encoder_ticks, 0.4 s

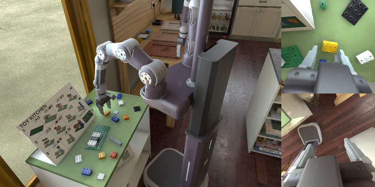R joints 46 11 20 123 0 26 -46, 262 -399 305, 0 0 -100, 0 -100 0, 94. L joints 4 61 33 68 -1 20 4, 475 216 48, -1 0 -100, 12 -99 -1, 62. Torso joints 819. Base. Camera -429 780 945, 56 -57 -60, -74 -67 -5
2573,2170,2275,3452,2048,2343,1523,94,2090,2738,2418,2816,2040,2272,2094,62,819,0,0,2048

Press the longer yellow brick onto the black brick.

2574,2171,2275,3452,2049,2344,1522,94,2084,2741,2416,2812,2047,2273,2107,62,819,0,0,2048
